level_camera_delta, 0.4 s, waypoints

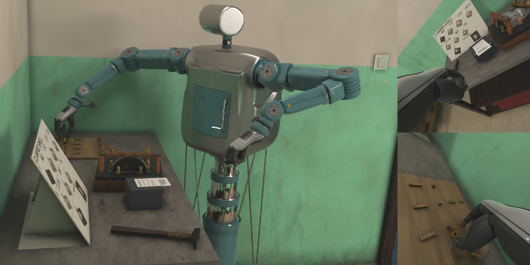R -574 648 2233, 1 100 0, -72 0 -70, 16, tips 15 25 124, 15 69 125, 6 44 74. L 164 547 1600, 0 100 0, 87 0 49, 0, tips 33 -78 95, 29 -110 121, 5 -40 64. Base. Camera 1535, 2 26 97, 100 -6 0

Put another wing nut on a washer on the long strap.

R500507500500499501496t500504500i500496500m500500500 L500500500t500500500i500500500m500500500 B500500500
